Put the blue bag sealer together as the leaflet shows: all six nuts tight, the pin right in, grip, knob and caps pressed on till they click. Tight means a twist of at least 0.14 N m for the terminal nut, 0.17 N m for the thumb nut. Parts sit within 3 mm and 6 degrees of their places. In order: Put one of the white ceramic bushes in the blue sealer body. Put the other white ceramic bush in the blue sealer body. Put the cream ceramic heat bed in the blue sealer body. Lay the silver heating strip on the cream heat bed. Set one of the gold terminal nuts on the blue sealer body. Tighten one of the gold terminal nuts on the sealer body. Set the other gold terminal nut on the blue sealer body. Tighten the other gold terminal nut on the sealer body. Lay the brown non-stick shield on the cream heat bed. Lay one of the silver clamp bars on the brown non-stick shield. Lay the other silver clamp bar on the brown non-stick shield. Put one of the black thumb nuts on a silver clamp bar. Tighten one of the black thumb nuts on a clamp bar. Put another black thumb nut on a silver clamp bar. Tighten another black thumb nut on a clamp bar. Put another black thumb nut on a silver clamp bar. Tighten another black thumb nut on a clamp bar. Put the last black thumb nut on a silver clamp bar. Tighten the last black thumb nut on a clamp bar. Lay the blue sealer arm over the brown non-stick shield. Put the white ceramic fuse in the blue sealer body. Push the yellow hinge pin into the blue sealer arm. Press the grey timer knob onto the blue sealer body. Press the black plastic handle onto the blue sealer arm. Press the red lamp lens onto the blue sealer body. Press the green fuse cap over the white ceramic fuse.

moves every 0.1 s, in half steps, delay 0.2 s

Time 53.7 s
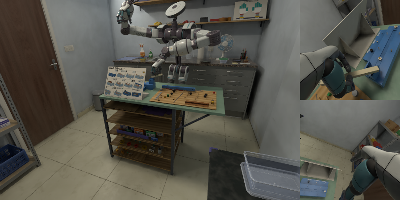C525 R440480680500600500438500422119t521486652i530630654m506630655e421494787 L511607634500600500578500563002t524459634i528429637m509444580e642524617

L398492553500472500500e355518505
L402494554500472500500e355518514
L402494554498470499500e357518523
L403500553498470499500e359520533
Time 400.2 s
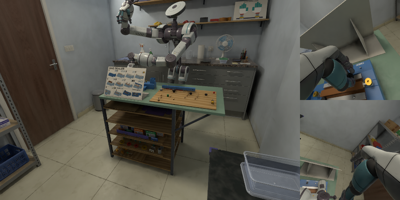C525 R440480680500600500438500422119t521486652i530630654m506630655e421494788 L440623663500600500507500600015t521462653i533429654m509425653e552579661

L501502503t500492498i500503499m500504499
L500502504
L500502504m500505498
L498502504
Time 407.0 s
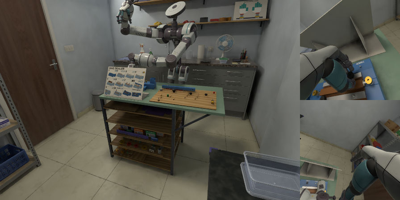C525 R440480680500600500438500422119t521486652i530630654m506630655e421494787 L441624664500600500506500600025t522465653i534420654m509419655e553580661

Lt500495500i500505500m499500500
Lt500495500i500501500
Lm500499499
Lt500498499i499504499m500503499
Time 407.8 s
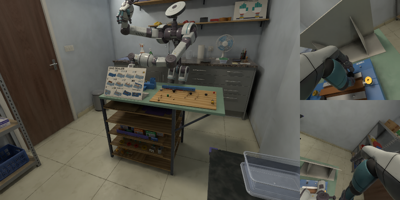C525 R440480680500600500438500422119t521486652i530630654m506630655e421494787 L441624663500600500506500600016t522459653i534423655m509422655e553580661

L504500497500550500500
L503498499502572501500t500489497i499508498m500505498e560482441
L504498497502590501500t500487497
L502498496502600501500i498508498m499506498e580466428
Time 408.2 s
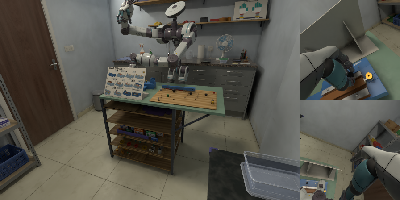C525 R440480680500600500438500422119t521486652i530630654m506630655e421494787 L441624663501600499532501595015t522459653i534424654m509424654e558579657

L502498496502602501500
L502498496504596500500
L500498496504586500500e542462456
L500498496504578502500
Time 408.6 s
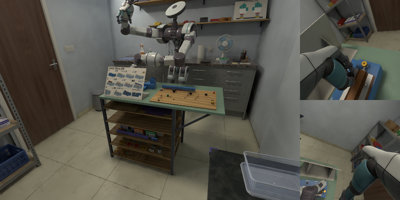C525 R440480680500600500438500422119t521486652i530630654m506630655e421494788 L441624663501600498587500550015t522459653i534424655m508424654e572572643

L500498496504572502500
L500498496504568500500
L499498497504568500500
L498498499504568502500
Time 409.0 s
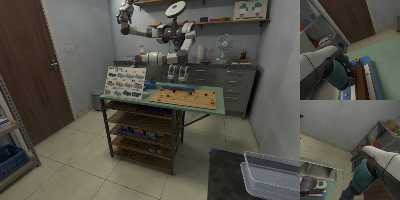C525 R440480680500600500438500422119t521486652i530630654m506630655e421494787 L441624663501600498600499496015t522459653i534424655m508424654e578565635

L498500499502568501500
L499500497503566499500
L498498499503546499500
L500498500503520499500
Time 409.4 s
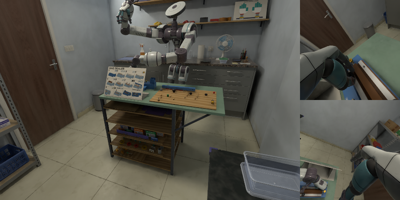C525 R440480680500600500438500422119t521486652i530630654m506630655e421494787 L441624663500600499586500448015t522459653i534424655m508424654e574561635

hold
Lt500490497i499506498m501504499
Lt500492497i499505498m501503499
L499498502498488499500t500496499i500502499m500501499
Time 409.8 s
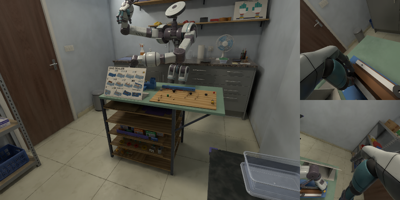C525 R440480680500600500438500422119t521486652i530630654m506630655e421494787 L441624663500600500577500436015t522459653i534425655m508424654e571562637

L499498502498470499500t500500501i500501500m499500499
L499496502500452500500t501500500i500499500m499500500
L500494500499440502500t501500500m500499500e532506489
L500496500499434502500i500498500m500499500
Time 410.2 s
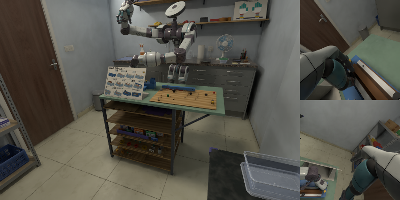C525 R440480680500600500438500422119t521486652i530630654m506630655e421494787 L441623663501600500586499449018t521462654i534424655m508423654e572561636

L500498500499432502500t500501500i500498500m500498500
L500502500499430502500t500503499i500496500m500497500
L499502502499424502500m500498500
L499500502497418501500t500502500
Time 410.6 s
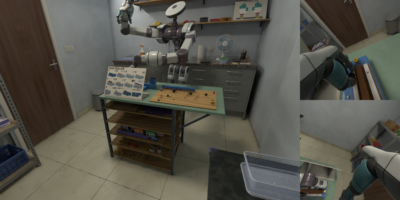C525 R440480680500600500438500422119t521486652i530630654m506630655e421494788 L441623663501600500600499495020t522462654i534422655m508421654e577563635

L501500503496406500500m501500500e466538537
L501502503496396500500i499500500
L498502504496392500500e429538563
L500504504496392498500
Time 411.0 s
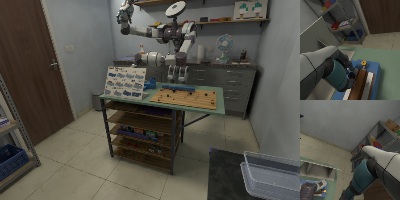C525 R440480680500600500438500422119t521486652i530630654m506630655e421494787 L441623663500600501583499556025t522465653i534419655m509420654e575571640

L498504504496400498500e416524577
L498506504495414497500
L499502502495446497500
hold
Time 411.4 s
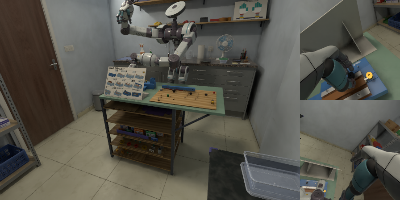C525 R440480680500600500438500422119t521486652i530630654m506630655e421494787 L441624663499600501523499597025t522465653i533419655m509420654e560578654

L503502499497496496500
hold
Lt500498500i500502500m500501500
Lt500495500i500505500m500504500
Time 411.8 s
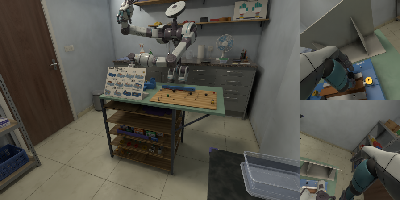C525 R440480680500600500438500422119t521486652i530630654m506630655e421494788 L441624663500600499506501600025t522465653i533419655m509420654e554580661

Lt500494500i500506500m500505500
Lt500495500i500506500m500505500
Lt500498499i500502499m500501499
Lt500492497i499504498m499503498
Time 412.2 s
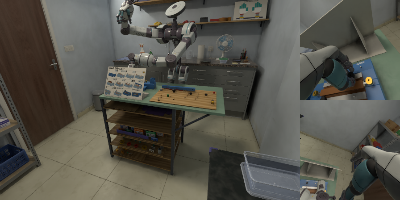C525 R440480680500600500438500422119t521486652i530630654m506630655e421494788 L441624663500600499506501600018t522461654i534423655m509423655e553579661

Lt501487496i499506498m499505498
Lt501486496i499507498m499506498
Li499508498m500506498
L500500500500512500500
L500500500500526500500
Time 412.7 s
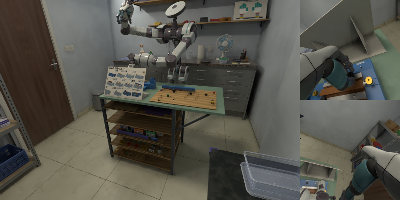C525 R440480680500600500438500422119t521486652i530630654m506630655e421494788 L441624663500600499506501600015t522459653i534423655m509424654e553579661

L501500498502546501500e538488459
L501500498503564499500
L501498498503582499500
L501498498502594501500e576472432
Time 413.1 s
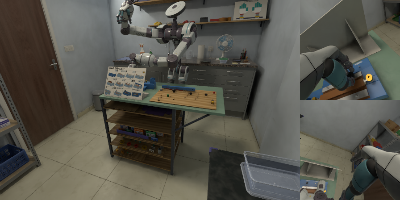C525 R440480680500600500438500422119t521486652i530630654m506630655e421494788 L441624663500600499525501597015t522460653i534424655m509424654e558578656

L501498498504596502500
L501498498504592502500
L499498497504584502500e544464455
L499498497504576502500
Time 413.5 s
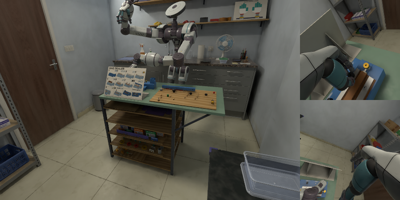C525 R440480680500600500438500422119t521486652i530630654m506630655e422494788 L441624663501600498578500562015t522460653i534424655m509424654e571572643

L499498497504570500500
L499498497504566500500
L500498500504562500500
L500498500503562499500
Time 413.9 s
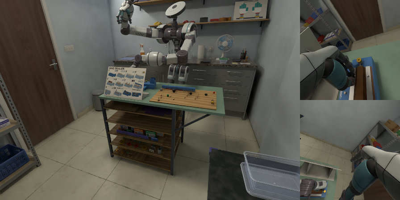C525 R440480680500600500438500422119t521486652i530630654m506630655e421494788 L441624663501600498600499509015t522460653i534424655m509425654e577565636

L499498502503564499500
L499498502503564499500
L500498500503564499500
L500500500503562499500
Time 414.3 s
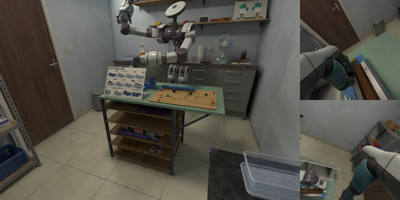C525 R440480680500600500438500422119t521486652i530630654m506630655e421494787 L441624663501600499593499463015t522460653i534424655m509424654e575561635

L500500500503540499500
L502500501501516498500
hold
hold
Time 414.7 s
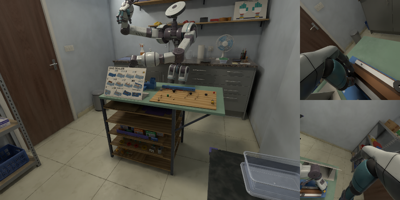C525 R440480680500600500438500422119t521486652i530630654m506630655e421494787 L441624663500600500571500429015t522460653i534424655m509425654e568561638

L502498501500484500500t501492498i499504499m500503499
L501496503498466499500t500499500i500501500m500501500e527492482
L501494503497448501500t500501500i500499500m500499500
L502494501499436502500e542504483
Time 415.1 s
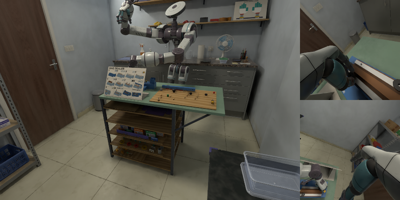C525 R440480680500600500438500422119t521486652i530630654m506630655e421494788 L441624663501600500573500431015t521460653i534424655m509424654e568561638

L500496500499430502500t501500500i500499500
L500498500499428502500t501501500i500499500m500499500
L500500500498428504500t501503500i500496500m500497500
L500502500498428504500t500503500
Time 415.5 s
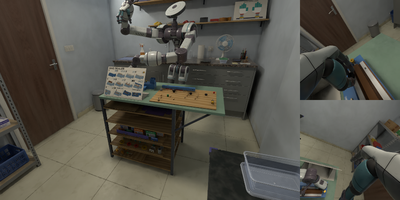C525 R440480680500600500438500422119t521486652i530630654m506630655e421494788 L441623663502600500595499468018t521461653i534423655m509423654e575561635

L499500502497422501500
L499498502497414501500
L498498504496408503500e463540540
L498500504495404502500i500501500
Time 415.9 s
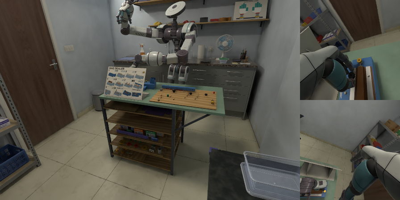C525 R440480680500600500438500422119t521486652i530630654m506630655e421494788 L441623663501600501598498521024t521464653i534419655m509420654e577566636

L496500503495400502500e431532560
L496504503496398500500
L496502503494406499500
L496502503495420497500e427514567
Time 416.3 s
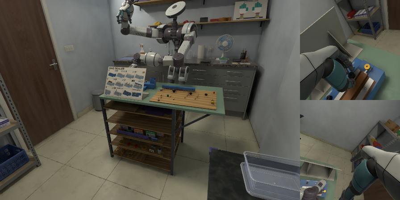C525 R440480680500600500438500422119t521486652i530630654m506630655e421494788 L442624663500600502561498579024t521464653i534419655m509420654e568575646

L496498500496446500500
L498498499496474500500
hold
hold
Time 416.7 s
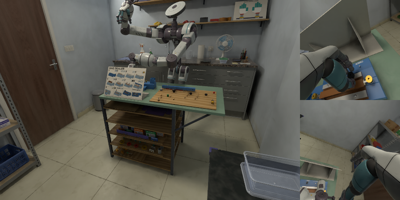C525 R440480680500600500438500422119t521486652i530630654m506630655e421494788 L441624663500600501510499600024t521464653i534420655m509420654e554579659

hold
hold
L498500499
L498500499
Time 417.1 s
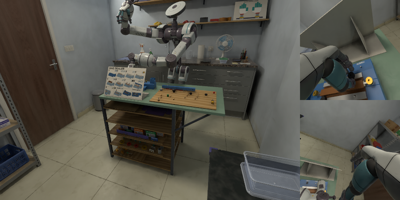C525 R440480680500600500438500422119t521486652i530630654m506630655e422494788 L441624663500600500506500600024t521464653i534420655m509420654e553579660

L498500499
hold
hold
Lt500499500i500502500
Lt500496500i500505500m500504500
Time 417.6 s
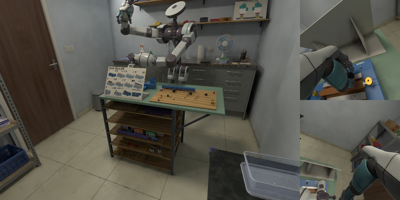C525 R440480680500600500438500422119t521486652i530630654m506630655e421494788 L441624663500600500506500600024t521464653i534420655m509420654e553579660

Lt500495500i500506500m500505500
Lt500495500i500507500m500505500
Lt500499500i500502500m500501500
Lt500494498i499503498m500503498
Lt501488496i499505497m500505497
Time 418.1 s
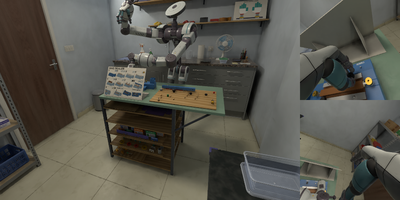C525 R440480680500600500438500422119t521486652i530630654m506630655e421494788 L441624663500600500506500600017t521462654i534425656m509423655e553579660

Lt501485495i498508497m500507497
hold
L500500500500510500500
L500500500500526500500t502487497
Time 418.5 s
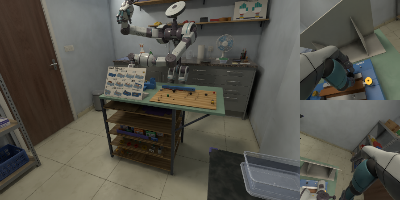C525 R440480680500600500438500422119t521486652i530630654m506630655e421494788 L441624663500600500506500600015t521460653i534425654m509423654e553579660

L502500501500548500500e538488459
L502500501500568500500
L503498499503588499500
L501498498504600500500e580470428
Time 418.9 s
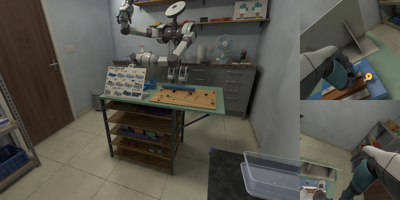C525 R440480680500600500438500422119t521486652i530630654m506630655e421494788 L441624663501600499531501595015t522460653i533425655m509424654e557578656

L502498496504602502500
L502498496504596502500
L499500497504588502500e544462457
L499500497504578502500
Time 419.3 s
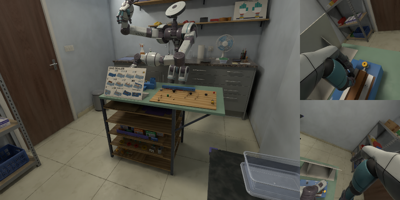C525 R440480680500600500438500422119t521486652i530630654m506630655e421494788 L441624663501600498586500551015t523460653i533425655m509424654e572571642

L499498497504572500500t499487496m499505498
L499498497504568500500
L499498497504568500500
L499498497504568500500
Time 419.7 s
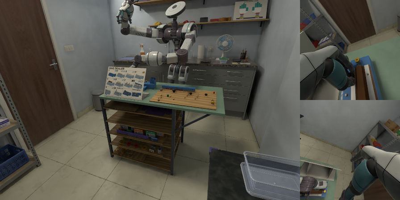C525 R440480680500600500438500422119t521486652i530630654m506630655e421494788 L441624663501600498600499496015t522460653i533425655m509424654e577563635

L499498497503568499500
L501500498503566499500
L500500500502548501500
L498500499502522501500
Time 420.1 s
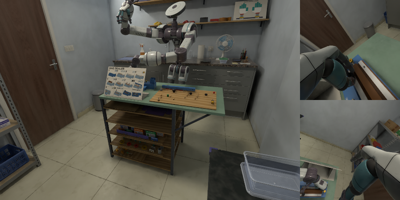C525 R440480680500600500438500422119t521486652i530630654m506630655e421494788 L441624663500600499586499449015t522460653i533425655m508424654e574560635

hold
hold
L500500500501496498500t499488496i499507498
L500498500501482498500t500494498i500503499m500502499
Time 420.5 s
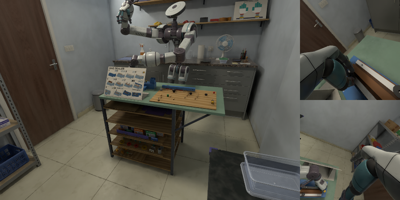C525 R440480680500600500438500422119t521486652i530630654m506630655e421494787 L441624663500600500577500436015t522460653i533425655m508424654e570561637

L500496500500464500500t501500500i500499500m500501500
L500496500499448502500t501500500m500499500
L498494499499438502500t501500500e529504490
L499496502499434502500t500501500i500499500m500499500
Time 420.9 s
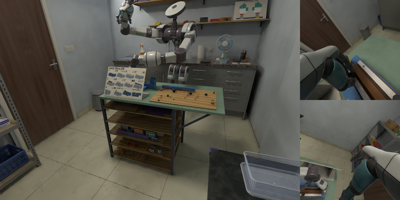C525 R440480680500600500438500422119t521486652i530630654m506630655e421494787 L441623663501600500587499451017t522462653i534424655m509423654e573560636

L499498502499432502500i500499500m500498500
L499502502500430500500t500503500i500497500m500497500
L499502502500422500500i500497500
L499502502497414501500t500502500
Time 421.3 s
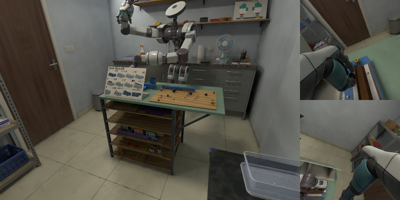C525 R440480680500600500438500422119t521486652i530630654m506630655e422494788 L441623663500600500600500499020t522462653i534423655m509422654e577562634

L501502503496404500500e460540541
L500502504496396498500
L499504506496392498500e423534567
L499506506496392498500
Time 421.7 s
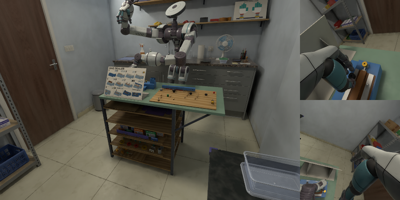C525 R440480680500600500438500422119t521486652i530630654m506630655e421494788 L441623663500600501580499560024t522465653i534420655m509420654e574570640

L498504504495404497500e415522574
L498506504495424496500
L499502502495456496500
L502500501
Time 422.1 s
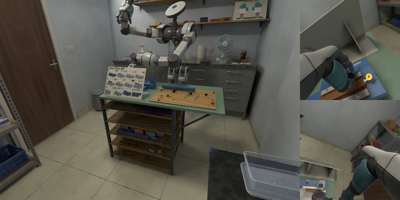C525 R440480680500600500438500422119t521486652i530630654m506630655e421494788 L441624663499600501519499598024t522465653i534420655m509420654e559577655

hold
hold
hold
Lt499499500i500502500
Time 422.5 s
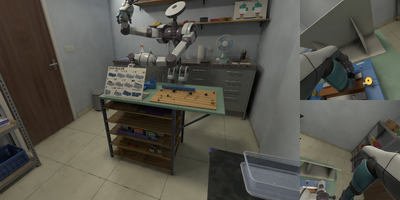C525 R440480680500600500438500422119t521486652i530630654m506630655e421494787 L441624663500600500506500600024t522465653i534420655m509420654e553578660

Lt499496500i500505500m501503500
Lt500495500i500506500m501504500
Lt500495500i500506499m500504500
Lt501500500i500502499m499500500
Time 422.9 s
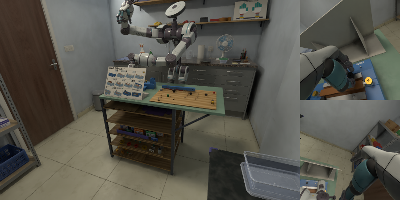C525 R440480680500600500438500422119t521486652i530630654m506630655e421494787 L441624663500600499507501600020t521462653i534423655m509421654e553578660

Lt501495499i499504499m500502499
Lt501490497i499506498m500504498
Lt500492498i499505499m500503499
Lt500492498i499506499m500504499
L500500500500510500500i499506498
L502502501500524500500
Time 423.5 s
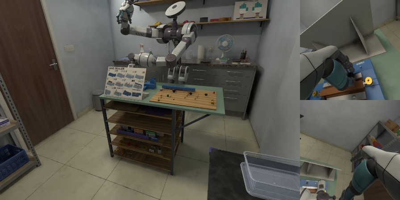C525 R440480680500600500438500422119t521486652i530630654m506630655e421494787 L441624663500600499507501600016t522460653i534425655m509423654e553578660

L503502499502546501500t501491498e540490459
L503500499503570499500t501491497
L503498499503588499500t501489497i499507498m499505498e574474431
L503500499502602501500t501488496i498507498
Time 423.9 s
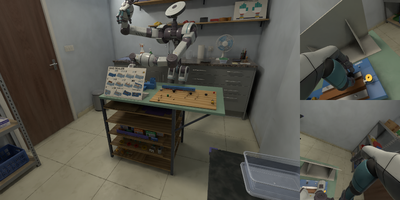C525 R440480680500600500438500422119t521486652i530630654m506630655e421494787 L441624663500600499524501597016t521460653i534425655m509423654e557577655

L501498498502604501500i498508498e575464434
L502498496504596502500t500487497i498509498m500506498
L500498496504586502500
L499500497504578500500
